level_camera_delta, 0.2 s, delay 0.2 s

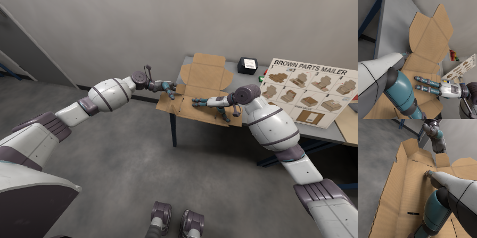R 202 611 428, 3 100 1, -84 2 55, 119, tips 22 -45 129, 36 179 117, 4 199 113. L 12 518 507, 79 12 -60, -47 -52 -72, 119, tips 16 30 145, 38 -177 120, 4 -172 141. Base. Camera 1382, 0 84 54, 100 0 0

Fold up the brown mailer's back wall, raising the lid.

R502524499492500492500t500501501i503496504m505495509 L478512493526530487500t500500500i504504503m501500500 B500500500
